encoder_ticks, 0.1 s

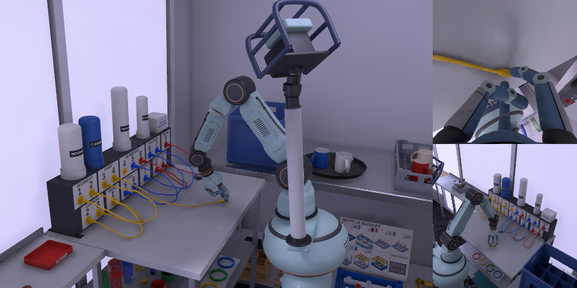R joints 4 26 122 -28 48 155, 309 -113 24, -34 -33 -88, -63 -61 47, 29, tips 0 29 102, 17 10 146, -17 9 146. Torso joints 286. Base. Camera -283 1545 889, 33 -88 -33, -93 -36 2
2096,2347,3432,1735,2593,3806,29,0,29,102,17,10,146,-17,9,146,286,0,0,2048

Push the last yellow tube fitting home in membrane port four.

2096,2364,3432,1726,2577,3817,29,0,29,102,17,9,146,-17,9,147,286,0,0,2048
